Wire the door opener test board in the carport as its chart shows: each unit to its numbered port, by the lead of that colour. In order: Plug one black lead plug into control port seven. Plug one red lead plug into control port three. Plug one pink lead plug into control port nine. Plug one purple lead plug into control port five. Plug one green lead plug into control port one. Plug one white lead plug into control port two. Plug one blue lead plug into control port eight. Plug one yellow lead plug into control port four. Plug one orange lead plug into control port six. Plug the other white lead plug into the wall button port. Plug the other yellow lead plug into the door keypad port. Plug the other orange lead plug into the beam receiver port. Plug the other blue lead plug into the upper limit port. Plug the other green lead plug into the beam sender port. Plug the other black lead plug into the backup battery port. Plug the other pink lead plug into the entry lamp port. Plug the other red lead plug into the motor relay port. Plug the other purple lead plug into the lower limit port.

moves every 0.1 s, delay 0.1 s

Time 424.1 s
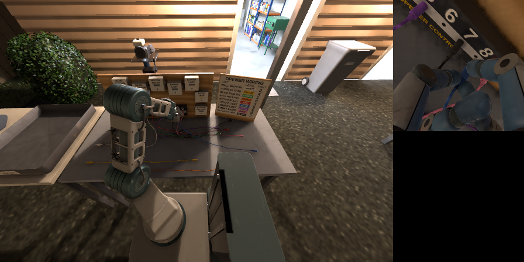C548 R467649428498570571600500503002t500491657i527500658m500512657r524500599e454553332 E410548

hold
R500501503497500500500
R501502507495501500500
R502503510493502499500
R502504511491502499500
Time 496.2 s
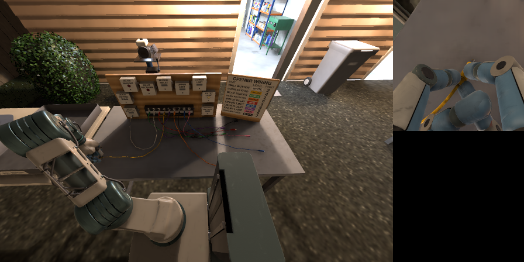C548 R362665351505600500500500600002t500491657i523500658m500512656r524500599e401561309 E410548

R500489500500505503500
R500479500500509505500
R501471503501513508500
R504467511502517511500
R508468520503521513500
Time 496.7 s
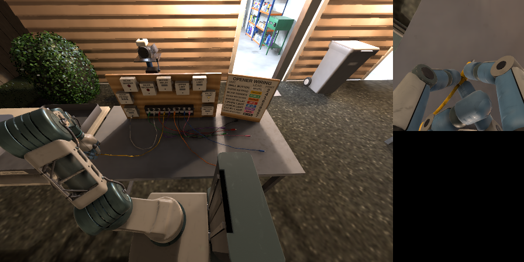C548 R362655352495600501516499599002t500491657i523500657m500512656r524500599e407556306 E410548

R512472528504522514500
R513476533505522514500
R514478535506523513500
R514479535507523512500
R513479535509522512500
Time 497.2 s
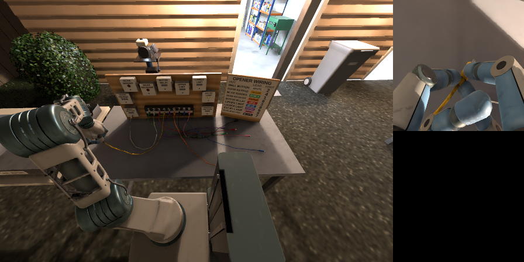C548 R368640369474595518556500583002t500491657i523500657m500512656r524500599e419550302 E410548

R513479534510522511500
R512479534511523510500
R512479534512523509500
R512480534513523508500
R511480535514523507500
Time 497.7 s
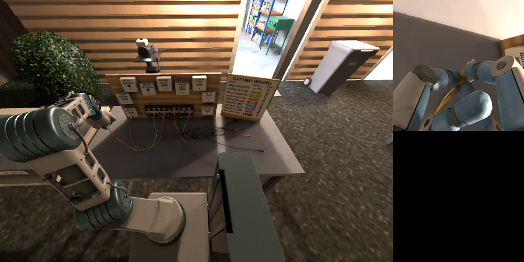C548 R374629389470583548585500553002t500491657i523500657m500512656r524500599e423548298 E410548

R511480535514523505500
R509481534514522504500
R507488534513519503500
R505495533510515501500
R503503531507510500500
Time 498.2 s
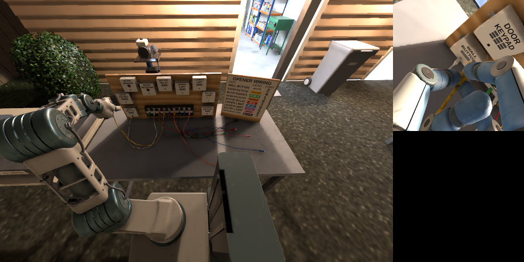C548 R380619408487566574599501517002t500491657i523500657m500512656r524500599e419550299 E410548

R500509528505506500500
R499513524503503500500
R499514520
R499512516501501500500
R499509512
